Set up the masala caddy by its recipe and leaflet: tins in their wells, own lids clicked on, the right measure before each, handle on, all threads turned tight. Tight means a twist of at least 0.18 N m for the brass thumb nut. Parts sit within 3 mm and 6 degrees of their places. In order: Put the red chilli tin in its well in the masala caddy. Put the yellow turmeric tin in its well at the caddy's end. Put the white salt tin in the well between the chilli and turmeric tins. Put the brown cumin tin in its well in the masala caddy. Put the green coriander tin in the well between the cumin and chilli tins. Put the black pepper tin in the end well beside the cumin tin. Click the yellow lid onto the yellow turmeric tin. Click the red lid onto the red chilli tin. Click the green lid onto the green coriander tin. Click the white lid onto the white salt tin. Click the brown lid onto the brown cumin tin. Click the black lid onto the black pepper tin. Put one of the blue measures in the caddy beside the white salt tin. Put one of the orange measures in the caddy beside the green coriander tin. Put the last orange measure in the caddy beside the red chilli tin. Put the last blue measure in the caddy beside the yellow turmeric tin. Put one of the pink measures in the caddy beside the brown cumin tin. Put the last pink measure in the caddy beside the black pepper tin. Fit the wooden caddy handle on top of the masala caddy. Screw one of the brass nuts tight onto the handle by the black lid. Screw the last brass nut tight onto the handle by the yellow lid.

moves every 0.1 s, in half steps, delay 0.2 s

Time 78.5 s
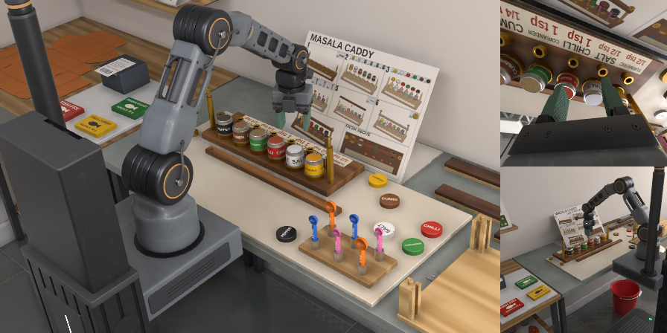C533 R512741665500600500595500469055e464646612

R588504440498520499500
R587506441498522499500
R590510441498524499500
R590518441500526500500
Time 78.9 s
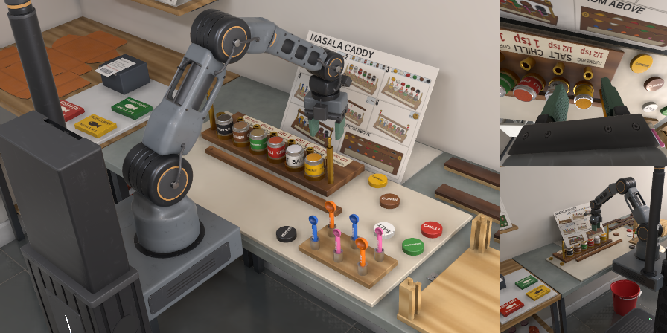C533 R534742650500600500588500452055e474650608

R586528443501528498500
R577544449499528497500
R564558457498526499500
R537560475500518500500
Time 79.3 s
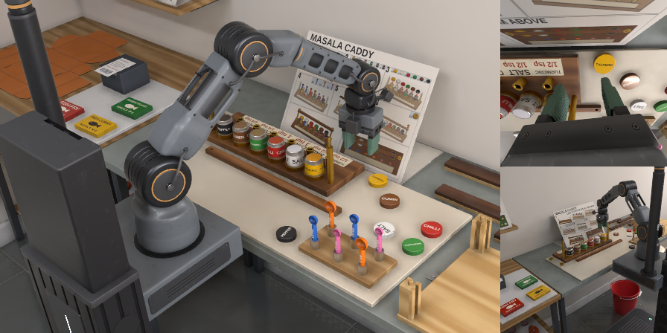C533 R551748639500600500577500437055e485658605

R514548490501512498500
R504526498
hold
R500500500500500500500
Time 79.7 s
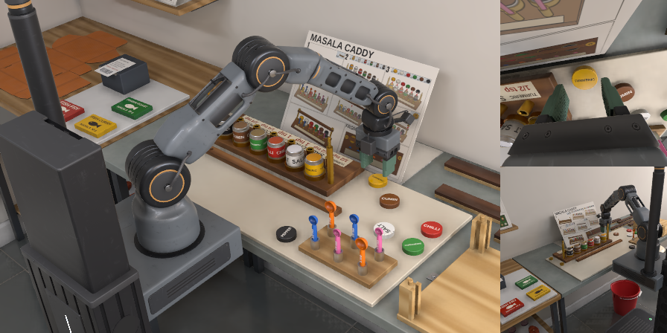C533 R556758636500600500571500429055e491664604

R499500502
R499500502
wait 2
R500522500
R501542498
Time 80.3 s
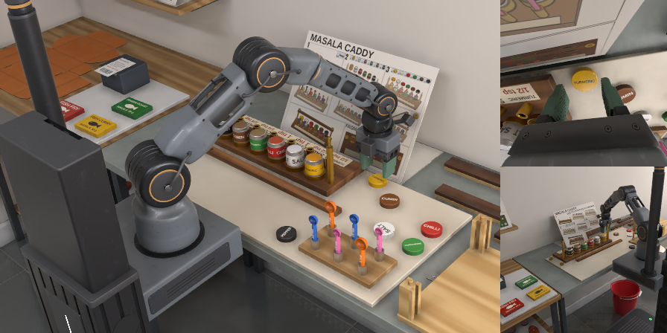C533 R556758636500600500571500429055e491664604

R501542498
R500532500
R500518500
hold
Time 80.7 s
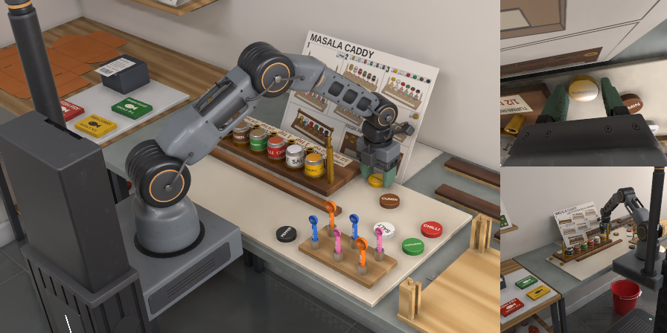C533 R556767636500600500571500429055e493669606

hold
R500502500500500500460
R500502500500500500460
R500502500500500500460
R500502500500500500460
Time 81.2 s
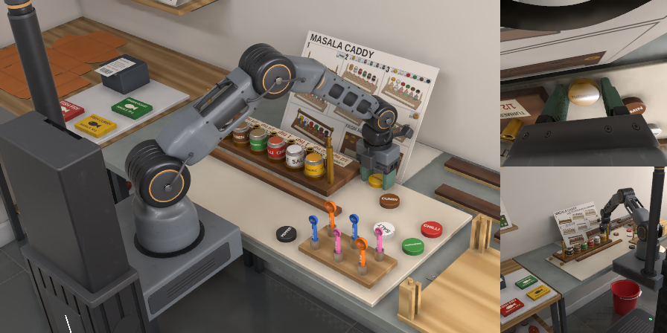C533 R556767636500600500571500429049e493669606

R500502500500500500490
R500502500500500500490
R500486500500500500490
R500460500
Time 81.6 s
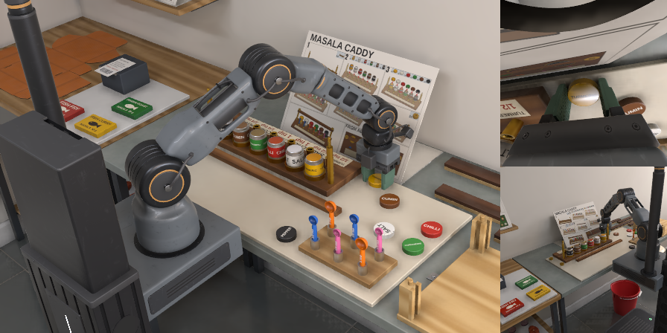C533 R556767636500600500571500429047e493669606

R495430504
R488410506
R473408518500512500500
R451418529499532502500
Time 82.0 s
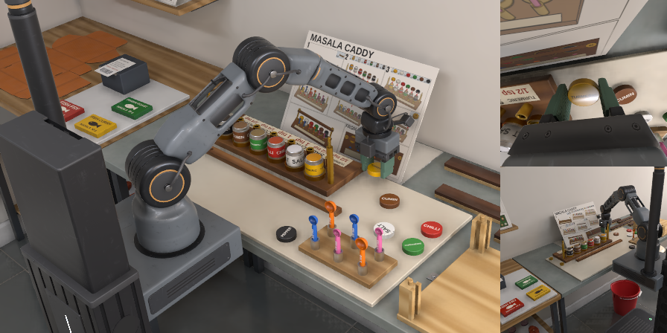C533 R555754636500600500571500429047e489661604

R434430539499542502500
R423442544502544501500
R417450539502546501500
R412452529501548503500
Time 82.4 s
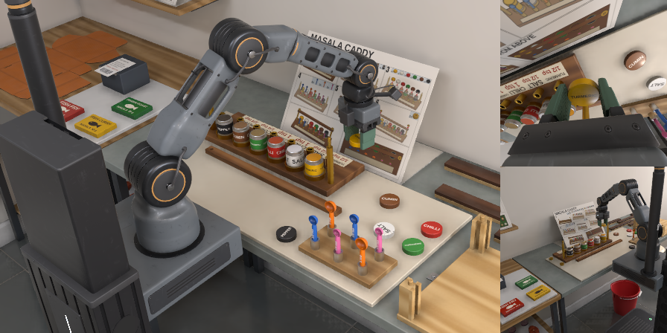C533 R539736645501600500544500410047e477650604

R415462507501552503500
R421478477499558502500
R441514466500546500500
R468562476502520501500
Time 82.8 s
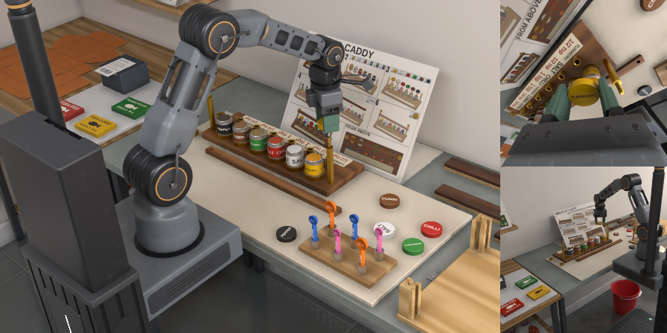C533 R522729645500600500509500400047e463640600

R488582489499506502500
R495566497
R498538499
hold
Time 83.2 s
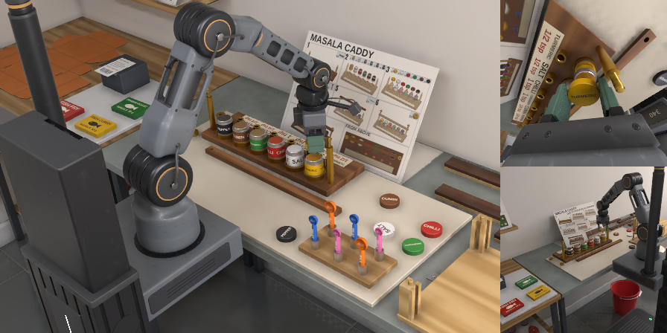C533 R518744642500600499499499400047e465642602

hold
hold
hold
hold
hold
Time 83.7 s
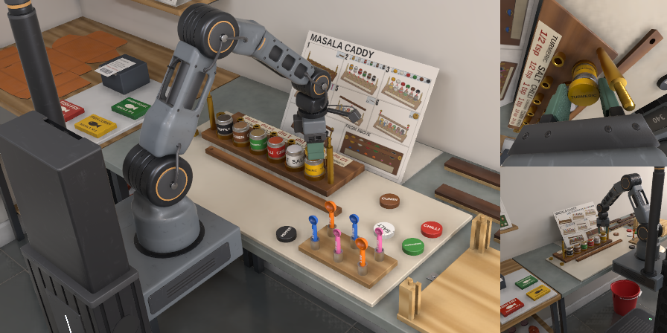C533 R518745642500600500499500400047e466642602

hold
R496506499
R492512497
R494514498
R500512500
R500512500
R500512500
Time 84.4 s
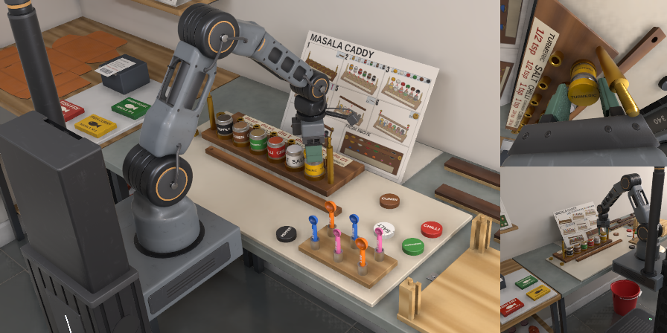C533 R517748642500600500499500400047e466643603

hold
R500504500
hold
hold
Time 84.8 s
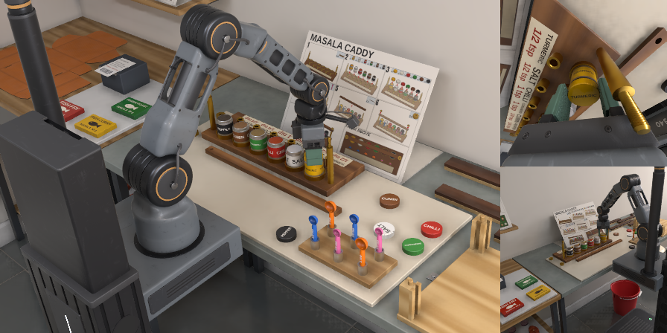C533 R517750642500600500499500400047e467643603

R500508500
R500514500
R500518500
R500520500
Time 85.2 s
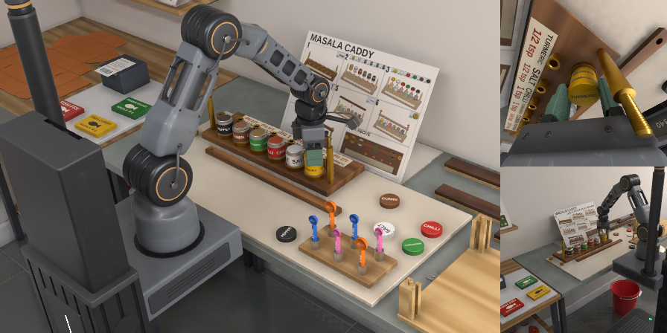C533 R517750642500600500499500400047e468644604

R498522499
R497520501
R497512501
R498504499
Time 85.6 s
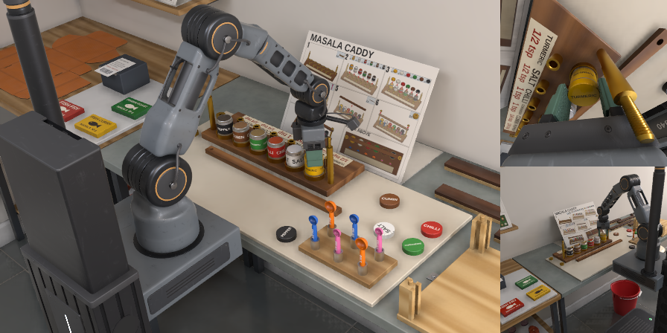C533 R517750642501600500499500400047e468644604

R498502499
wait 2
R497502501500500500510
R497502501500500500509
hold
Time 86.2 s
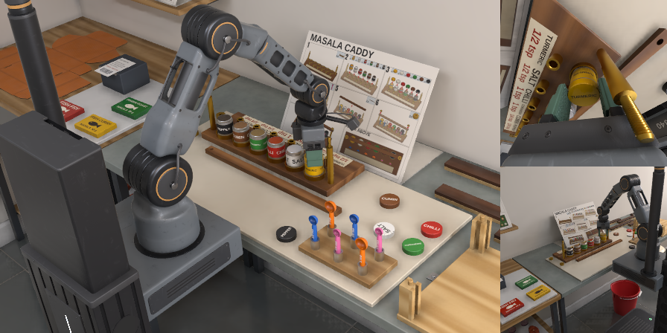C533 R517750642501600500499500400047e467644604

R500502500
hold
hold
hold
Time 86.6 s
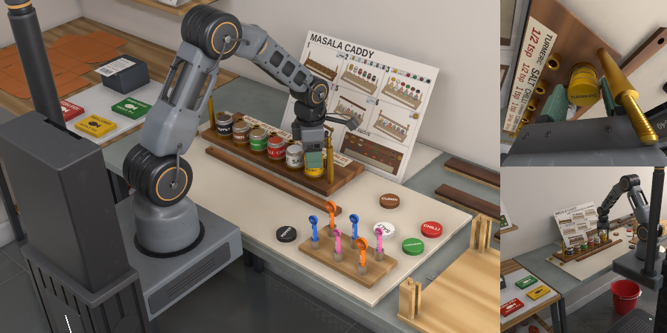C533 R517751642501600500499500400056e467644604

hold
R500472500
R500442500
R501418498
R506406495
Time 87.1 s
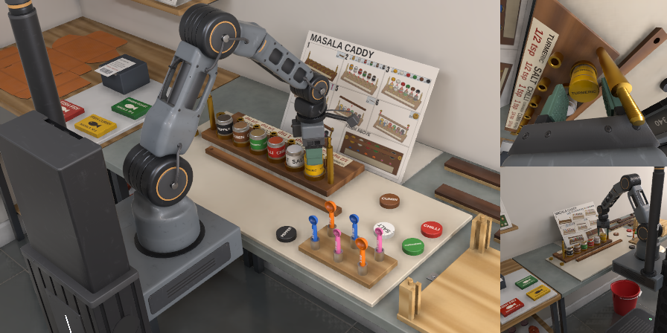C533 R517742642501600500499500400056e465641601

R525412478
R544430458
R563468441
R574498432
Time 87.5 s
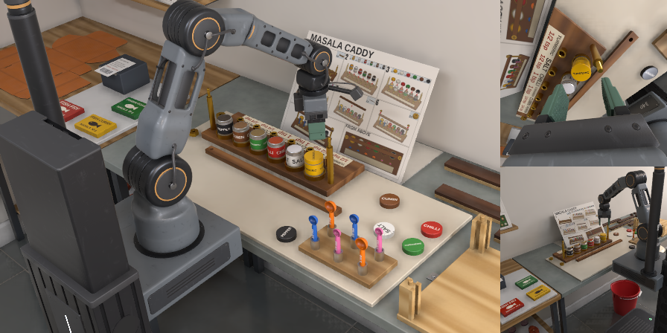C533 R522726637501600500499500400056e460637595

R578520430
R575530430
R572536431
R572540431
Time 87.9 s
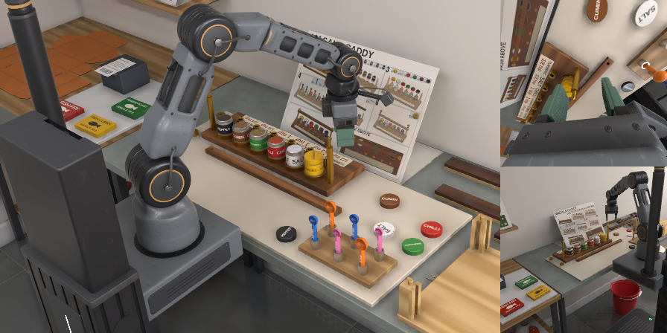C533 R540729620500600500499500400056e469641592

R571542433
R570542434
R573544434
R572544435
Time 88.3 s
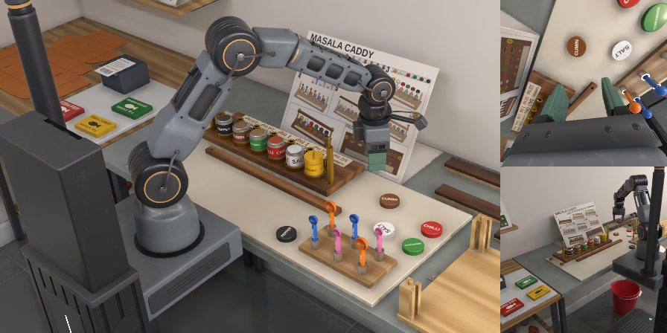C533 R554737607500600500499500400056e481648588

R570544434
R569546436
R567550439
R560554445
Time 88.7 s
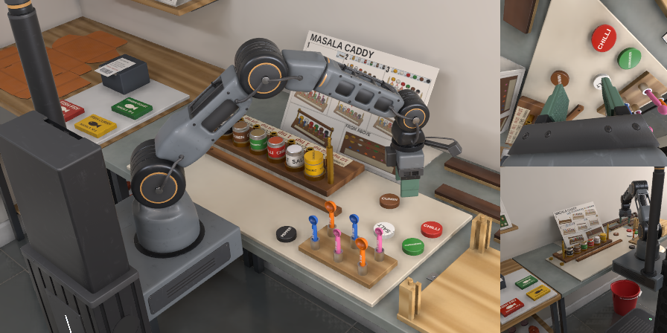C533 R570746592500600500499500400056e494660583

R537550465
R517546483
R505526496
hold
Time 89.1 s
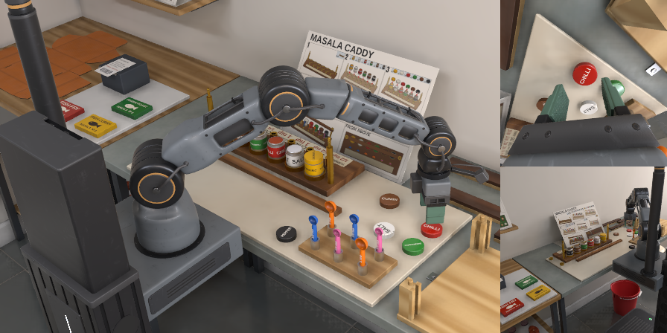C533 R579757584500600500499500400056e502672580

hold
hold
R502502501
hold
hold
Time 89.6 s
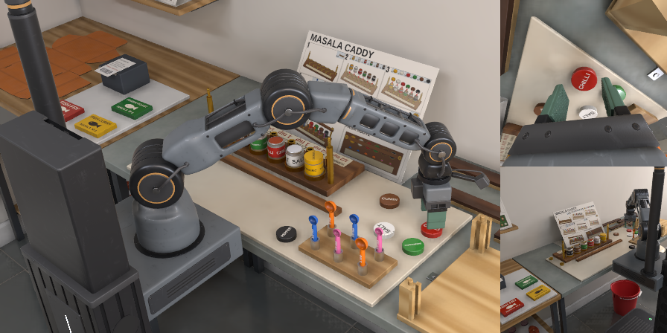C533 R579758584500600500499500400056e502673580

hold
R498522499
R498542499
R498544499
R500532500
